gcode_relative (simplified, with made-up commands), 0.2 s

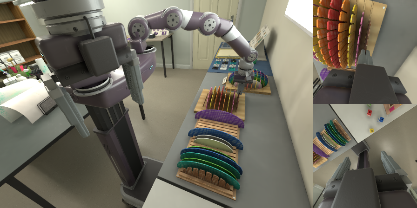R 290 -351 477, 0 0 -100, -43 -90 0, 94. L 563 368 111, 0 3 -100, 100 -6 0, 2. Base. Camera 451 -490 613, -39 72 -58, 91 39 -13

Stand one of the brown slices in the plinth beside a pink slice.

T1 G91 G1 X-0.1 Y-0.3 Z-0.1
T2 G91 G1 X-0.4 Y-0.2 Z-0.9 A0.1 B-0.1 C0.2 S0.1
